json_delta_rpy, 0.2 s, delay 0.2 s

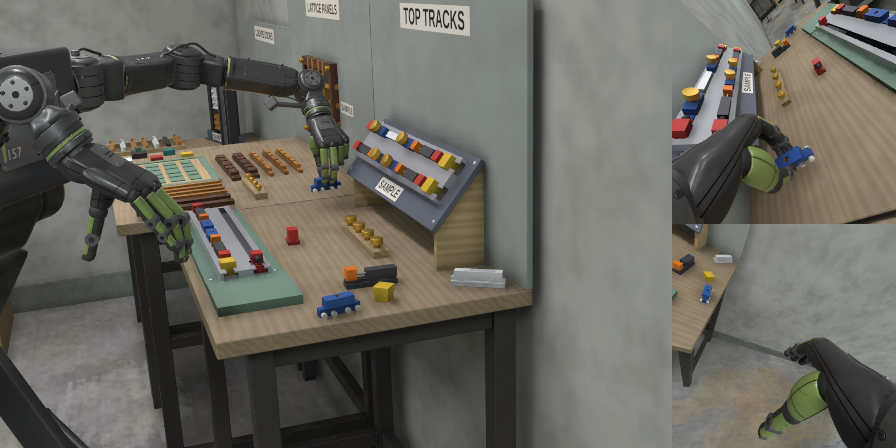R 501 -318 206, 0 0 -100, 96 29 0, 96, tips 15 -12 123, 21 106 124, 4 106 125, -13 107 122, -28 104 102. L 386 605 71, 2 -2 -100, -67 74 -3, 15, tips 15 -32 124, 23 -61 125, 7 -62 125, -10 -40 60, -21 -40 54. Base. Camera 1094 -1170 516, -35 89 -28, 94 35 -6

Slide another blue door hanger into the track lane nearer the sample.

{"left": {"position": {"x": 1.8, "y": -45.7, "z": 2.2}, "rotation": {"roll": -0.3, "pitch": -0.1, "yaw": -6.7}, "grip": 0.00, "ring": {"ring_x": 0.0, "ring_y": -0.8, "ring_z": -1.5}}}
